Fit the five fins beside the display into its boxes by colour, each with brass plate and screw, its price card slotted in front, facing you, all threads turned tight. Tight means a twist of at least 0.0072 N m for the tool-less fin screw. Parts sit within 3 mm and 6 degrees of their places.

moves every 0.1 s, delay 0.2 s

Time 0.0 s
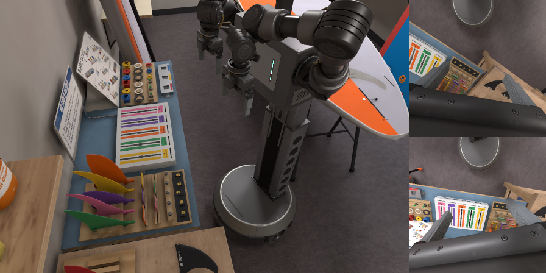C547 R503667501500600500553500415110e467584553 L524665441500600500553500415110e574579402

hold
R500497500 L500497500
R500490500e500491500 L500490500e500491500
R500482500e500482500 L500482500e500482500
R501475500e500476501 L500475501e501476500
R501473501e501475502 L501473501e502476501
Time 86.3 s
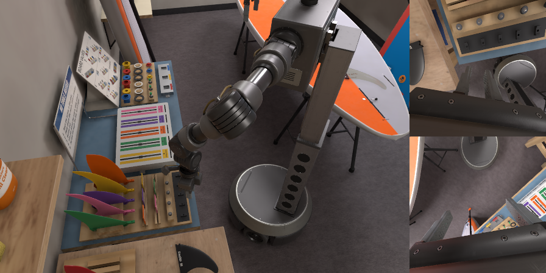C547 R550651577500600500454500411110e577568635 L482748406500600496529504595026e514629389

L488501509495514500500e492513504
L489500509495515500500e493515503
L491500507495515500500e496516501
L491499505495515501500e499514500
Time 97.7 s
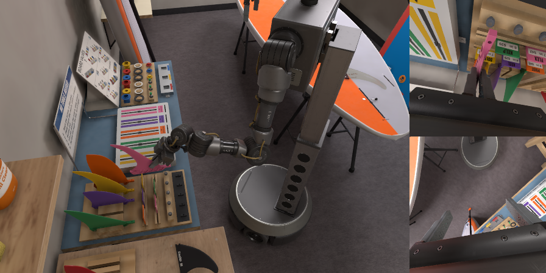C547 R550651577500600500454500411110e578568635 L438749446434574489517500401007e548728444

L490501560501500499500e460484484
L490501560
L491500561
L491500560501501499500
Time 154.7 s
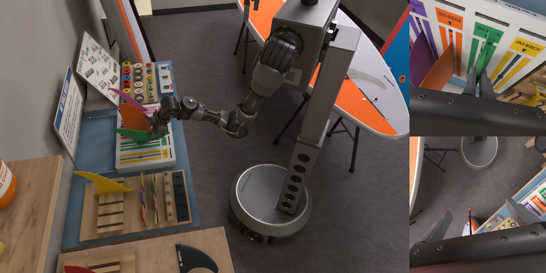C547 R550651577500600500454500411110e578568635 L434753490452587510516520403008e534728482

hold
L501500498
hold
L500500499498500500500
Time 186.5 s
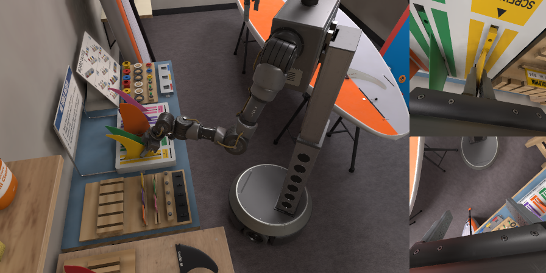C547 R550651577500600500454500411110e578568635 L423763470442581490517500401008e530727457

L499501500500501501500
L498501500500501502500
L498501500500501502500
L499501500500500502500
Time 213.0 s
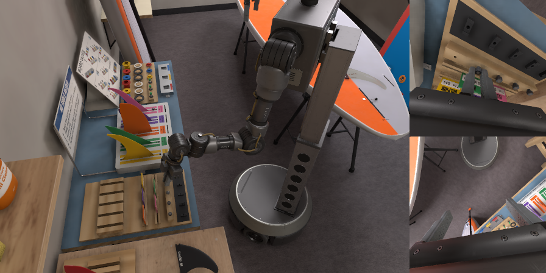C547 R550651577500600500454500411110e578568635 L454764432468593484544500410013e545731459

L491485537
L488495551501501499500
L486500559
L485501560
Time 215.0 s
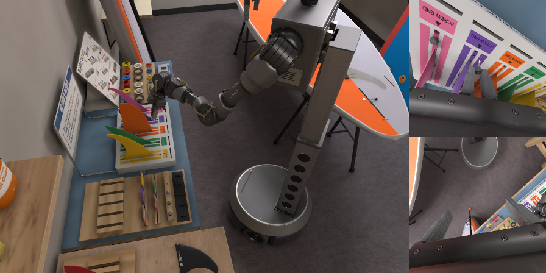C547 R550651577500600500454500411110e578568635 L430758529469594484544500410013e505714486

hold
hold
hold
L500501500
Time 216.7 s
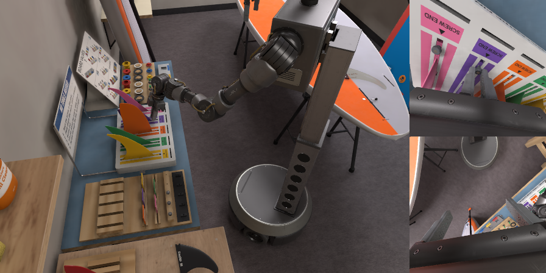C547 R550651577500600500454500411110e578568635 L429764531470594485544499410013e505713490

hold
L500500500
hold
hold
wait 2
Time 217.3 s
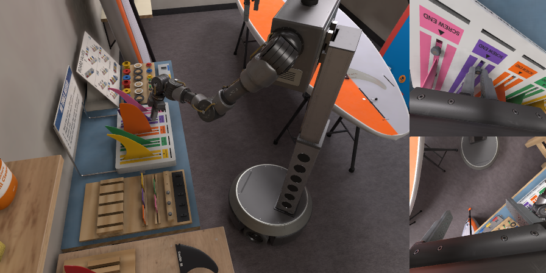C547 R550651577500600500454500411110e578568635 L429765531470594485544499410013e505713490

hold
L500499500
L500498500
L501497500
L500500500
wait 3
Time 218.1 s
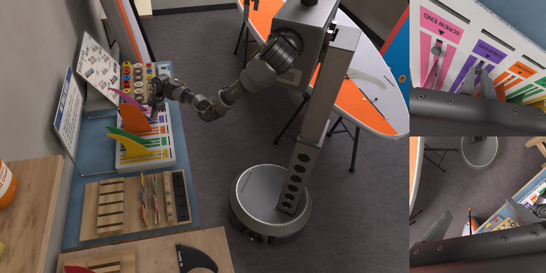C547 R550651577500600500454500411110e578568635 L429765531470594485544499410013e505713490

hold
hold
L500501500500508500500
L501501501501516500500
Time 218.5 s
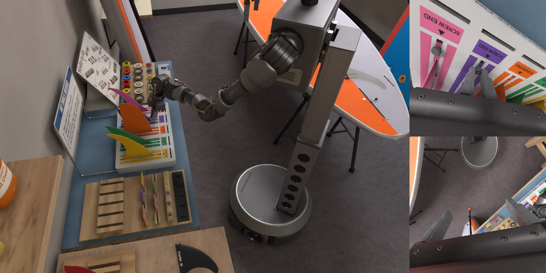C547 R550651577500600500454500411110e578568635 L429765531470594485544499410013e505713490

L501501501501520500500
L500501500501519500510
L500501500500512500503
L500501500500505500500
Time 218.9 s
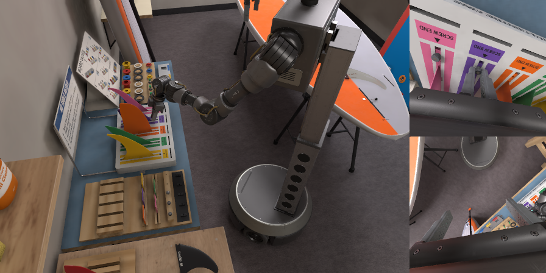C547 R550651577500600500454500411110e578568635 L429765532468594492524500403013e507715488

hold
hold
hold
hold
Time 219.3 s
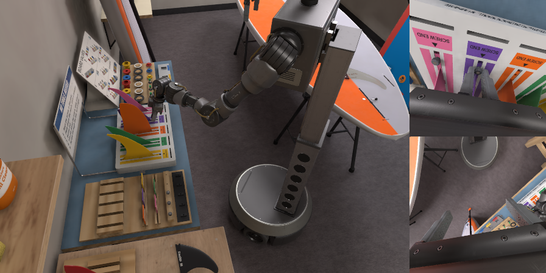C547 R550651577500600500454500411110e578568635 L429765532467594495516500401016e508716487

L500500500
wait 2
L499501498500500501500
L500501496500500502500
L509501498
L518500502500500501500
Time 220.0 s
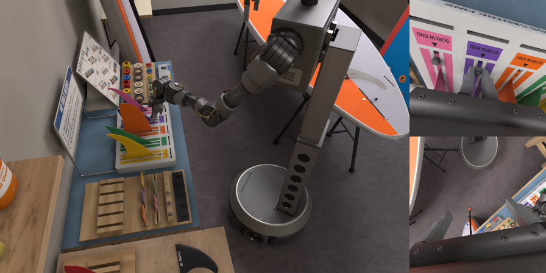C547 R550651577500600500454500411110e578568635 L429766531466594495516500401016e508716487

L516501505
L504500506
L485500503
L471500497
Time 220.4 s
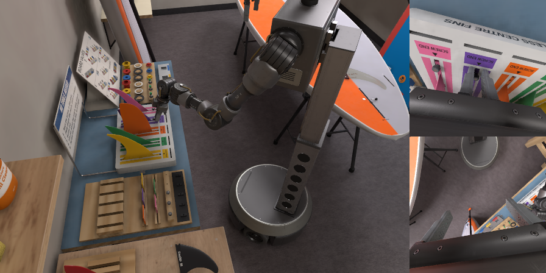C547 R550651577500600500454500411110e578568635 L434766532465594495516500401016e512718484

L476500493
L493500493
L516500497
L529499503
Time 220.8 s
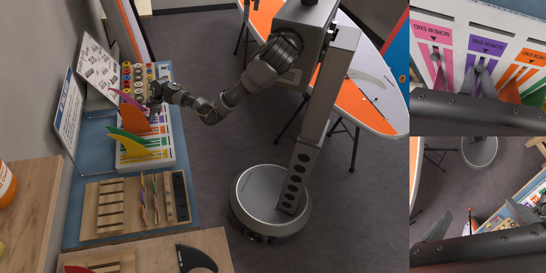C547 R550651577500600500454500411110e578568635 L426766531465594495517500401016e507715487

L524499506
L507499507
L485500503
L471501498
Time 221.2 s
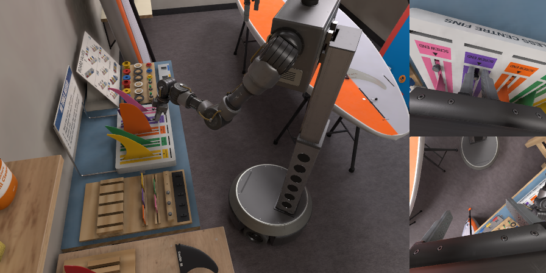C547 R551651577500600500454500411110e578568635 L434766532465594495516501401016e512718484

L477501493
L493500493
L516499497
L529499503
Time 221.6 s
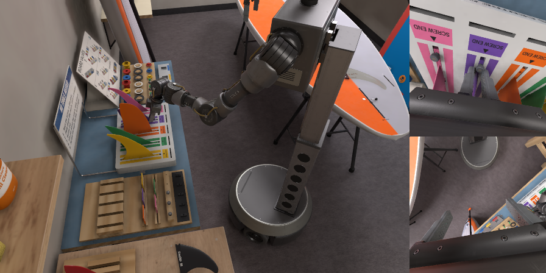C547 R550651577500600500454500411110e578568635 L426766531465594495516500401016e507715487

L524500506
L507500506
L484500503
L471501498
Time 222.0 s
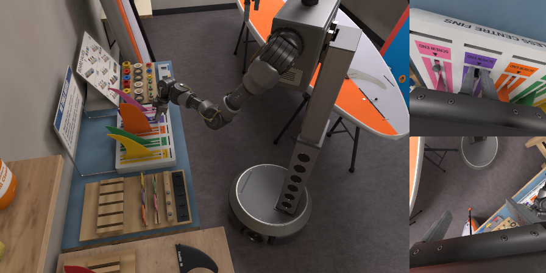C547 R551651577500600500454500411110e578568635 L434766533465593495516501401016e511718484

L477500493
L494500493
L516499497
L529499503
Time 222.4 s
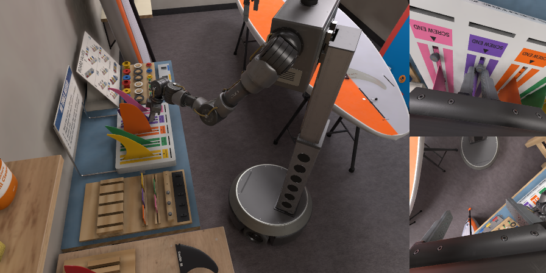C547 R550651577500600500454500411110e578568635 L425766531465594495516500401016e507715487

L524500506
L507500506
L485500503
L471500498
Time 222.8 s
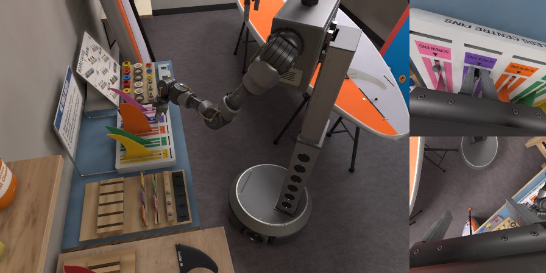C547 R551651577500600500454500411110e578568635 L434766532465594495516501401016e512718484

L476500493
L493499493
L516500497
L529499503
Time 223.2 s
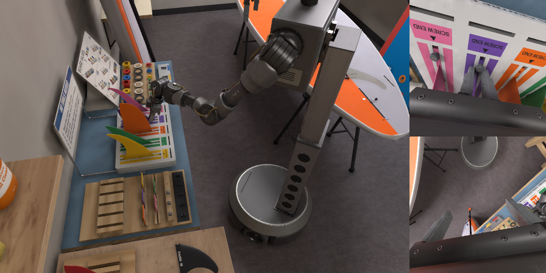C547 R550651577500600500454500411110e578568635 L426766531465594495516500401016e507715487

L524500506
L507500506
L485500503
L471500498
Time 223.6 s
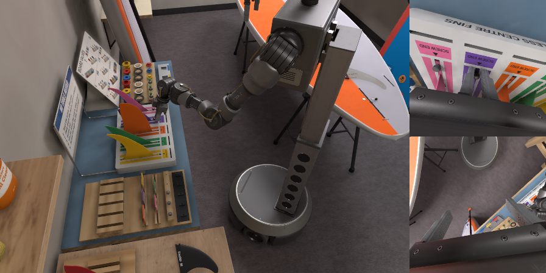C547 R551651577500600500454500411110e578568635 L434766533465593495516501401016e511718485

L477500494
L494500494
L516500497
L529499502
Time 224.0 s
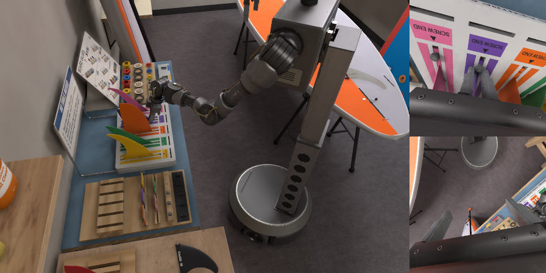C547 R550651577500600500454500411110e578568635 L425766531465594495517500401016e507715487

L523500505
L507500506
L485500503
L471500498
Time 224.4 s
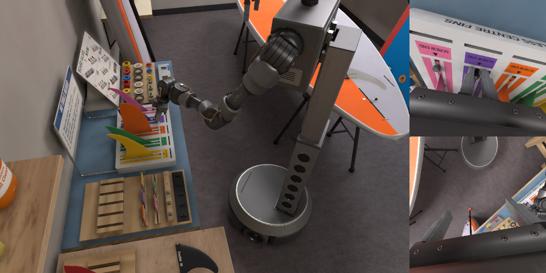C547 R551651577500600500454500411110e578568635 L434766532465594495516501401016e512718484

L477500494
L493500494
L516499497
L529499502
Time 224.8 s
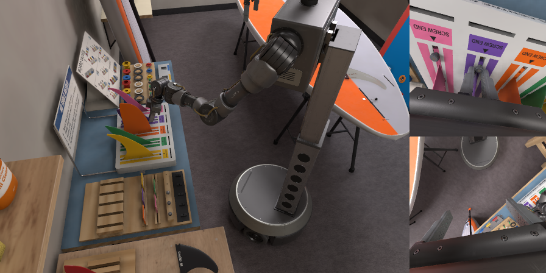C547 R550651577500600500454500411110e578568635 L426766531465594495517500401016e507715487

L524500506
L507500506
L485500503
L471501497
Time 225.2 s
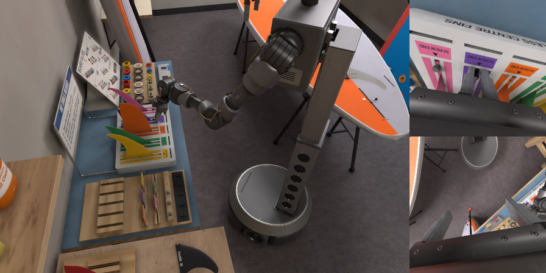C547 R551651577500600500454500411110e578568635 L434766532465594495516501401016e512718484

L477500494
L493500494
L514499497
L526499502
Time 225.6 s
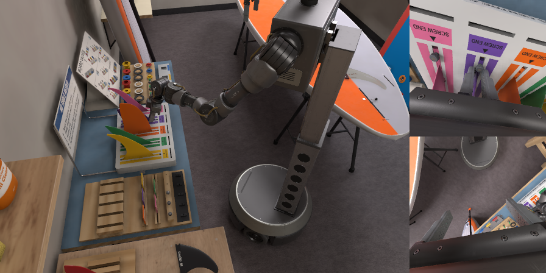C547 R550651577500600500454500411110e578568635 L426766531465594495517500401016e507715487

L521499505
L507500506
L489501503
L478501498
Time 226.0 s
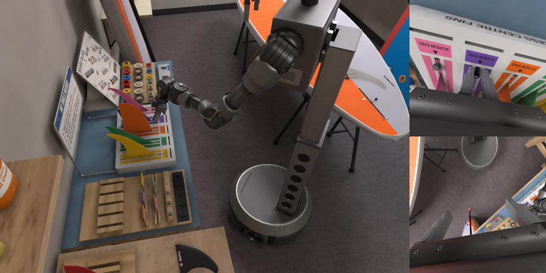C547 R550651577500600500454500411110e578568635 L433766532465593495516501401016e511718485

L482500495
L495500494
L512500497
L522499501
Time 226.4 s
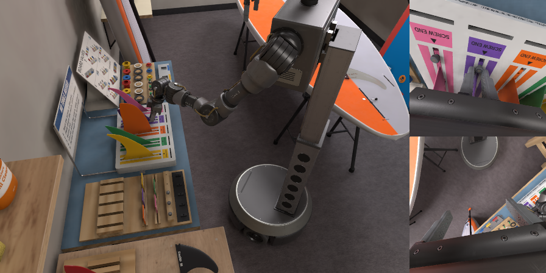C547 R550651577500600500454500411110e578568635 L427766531465594495517500401016e508715487

L519500504
L506500505
L489500503
L478500499
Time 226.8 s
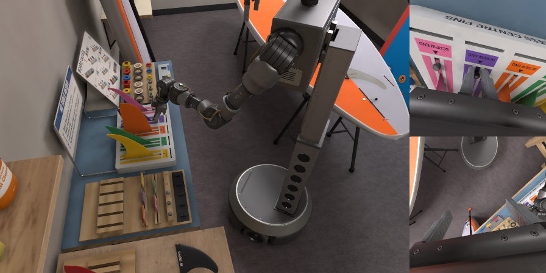C547 R550651577500600500454500411110e578568635 L433766532465594495516501401016e511718485

L482500495
L494500494
L511500497
L522499501
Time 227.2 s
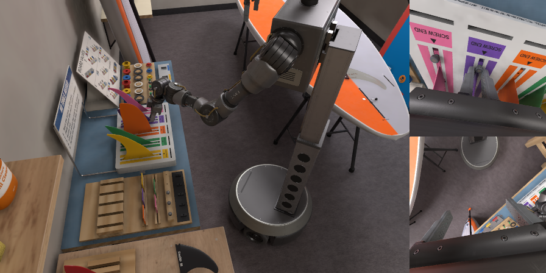C547 R550651577500600500454500411110e578568635 L427766531465594495516500401016e508715487

L519500504
L506500505
L493500503
L486500501
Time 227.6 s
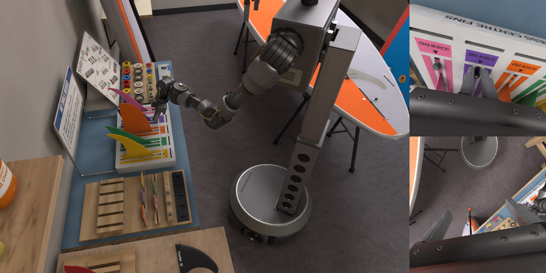C547 R550651577500600500454500411110e578568635 L432766532465594495516501401016e511718485

L489500500
L495500501
hold
hold
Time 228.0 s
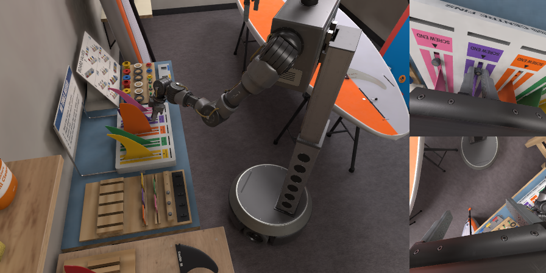C547 R550651577500600500454500411110e578568635 L429766532466594494517500401016e509716487

hold
L500499500
L500499499500500500494
hold
hold
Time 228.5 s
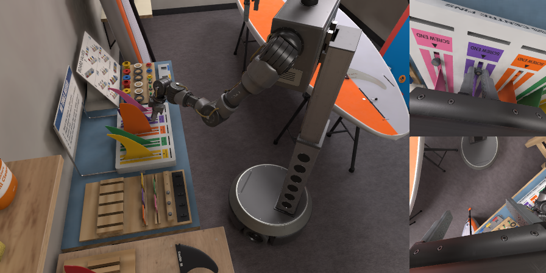C547 R550651577500600500454500411110e578568635 L429766532465594494517500401016e509716487

hold
L500500501500502501500
L500500501500508501496
L500500502500515500500
L500500502501520500500e505504495
